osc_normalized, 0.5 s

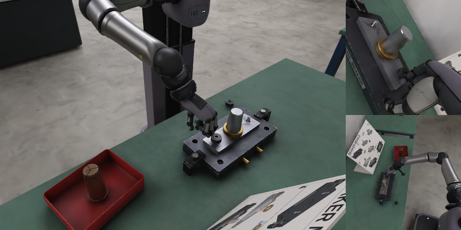R 559 -290 70, 0 0 -100, 89 45 0, 25, tips 12 10 104, 13 58 104, 5 36 62, -8 34 55. Base. Camera 924 -602 515, -66 40 -64, 52 86 1

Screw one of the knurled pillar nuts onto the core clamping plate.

[0.087, 0.094, -0.002, 0.000, 0.000, 0.000, 0.16, 0.000, 0.000, 0.000, 0.001, 0.068, -0.002, 0.000, 0.000, 0.000, 0.000, 0.000, 0.000, -0.002, 0.001, 0.001]
